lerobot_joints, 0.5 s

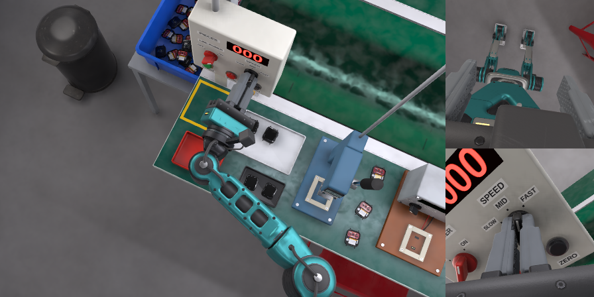R joints 75 43 -75 71 -12 -72 -61, 697 -449 1098, 71 -71 0, -62 -62 -48, 9. L joints 132 7 -79 71 128 -115 77, 347 -8 1294, 0 0 -100, 0 -100 0, 94. Torso joints 191. Camera 387 -277 1964, 21 -8 -97, -33 -94 1
{"right_j1.pos": 74.6, "right_j2.pos": 43.0, "right_j3.pos": -75.4, "right_j4.pos": 71.4, "right_j5.pos": -12.0, "right_j6.pos": -72.0, "right_j7.pos": -61.2, "right_grip.pos": 9, "left_j1.pos": 132.4, "left_j2.pos": 6.9, "left_j3.pos": -79.4, "left_j4.pos": 70.8, "left_j5.pos": 128.3, "left_j6.pos": -115.1, "left_j7.pos": 76.8, "left_grip.pos": 100, "t1.pos": 191.3}

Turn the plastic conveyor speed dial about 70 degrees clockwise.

{"right_j1.pos": 72.7, "right_j2.pos": 42.7, "right_j3.pos": -71.9, "right_j4.pos": 71.5, "right_j5.pos": -13.5, "right_j6.pos": -71.7, "right_j7.pos": -51.1, "right_grip.pos": 0, "left_j1.pos": 132.5, "left_j2.pos": 6.9, "left_j3.pos": -79.4, "left_j4.pos": 70.9, "left_j5.pos": 128.3, "left_j6.pos": -115.0, "left_j7.pos": 76.9, "left_grip.pos": 100, "t1.pos": 191.4}
